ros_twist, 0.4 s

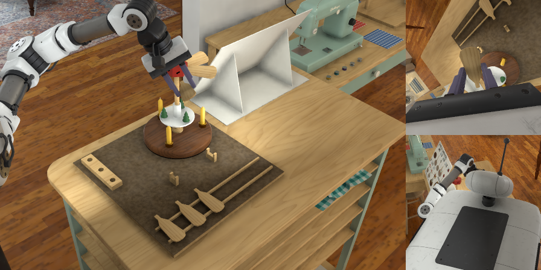R 701 213 269, 44 -7 -89, -89 -16 -43, 34. Base. Camera 594 -786 947, 12 76 -64, 99 -14 2

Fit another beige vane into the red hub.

twist: {linear: {x: -0.014, y: 0.066, z: 0.010}, angular: {x: -0.01, y: -0.02, z: -0.03}}
gripper: {position: 0.000}
cmd_vel: {linear: {x: 0.000, y: 0.000}, angular: {z: 0.000}}
